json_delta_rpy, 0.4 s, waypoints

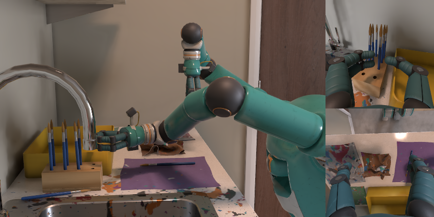R 386 -209 176, -1 0 -100, 0 100 0, 126, tips 0 -75 146, 12 74 147, -12 74 147. L 717 66 120, 96 27 -2, 27 -96 0, 20, tips 0 19 130, 12 -18 130, -12 -17 131. Base. Camera 637 1159 412, -11 -98 -18, -99 11 -1

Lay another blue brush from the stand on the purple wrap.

{"right": {"position": {"x": 0.0, "y": -0.1, "z": 0.0}}, "left": {"position": {"x": 40.1, "y": 11.0, "z": 0.0}, "thumb": {"thumb_x": 0.0, "thumb_y": -0.1, "thumb_z": 0.0}, "index": {"index_x": 0.0, "index_y": -0.3, "index_z": -0.1}, "middle": {"middle_x": 0.0, "middle_y": 0.1, "middle_z": 0.1}}, "base": {"forward": -0.1, "left": 0.2, "turn_left": 0.0}}
